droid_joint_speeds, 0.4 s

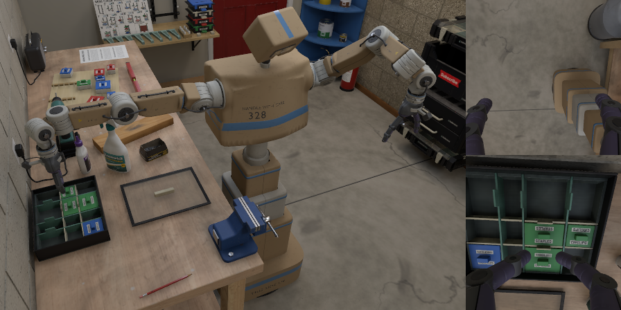R joints -23 104 -65 17 19 87 -65, 110 -827 1024, 1 3 -100, -100 0 -1, 30, tips 0 -24 146, 0 23 146. L joints 142 20 -145 67 -83 54 -153, 440 356 1147, 0 0 -100, 0 -100 0, 126, tips 0 75 146, 0 -74 147. Torso joints 501. Base. Camera 1231 -690 1965, -70 33 -63, 40 92 2

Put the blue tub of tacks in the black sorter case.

[0.73, 0.53, -0.78, 0.63, 0.32, -0.10, 0.26, 0.76, 0.000, 0.000, 0.000, 0.000, 0.000, 0.000, 0.00, 0.00, 0.00, 0.00, 0.00, 0.00, 0.00, 0.00, 0.000, 0.000, 0.000, 0.000, 0.000, 0.000, -0.001, 0.000, 0.000, 0.000]
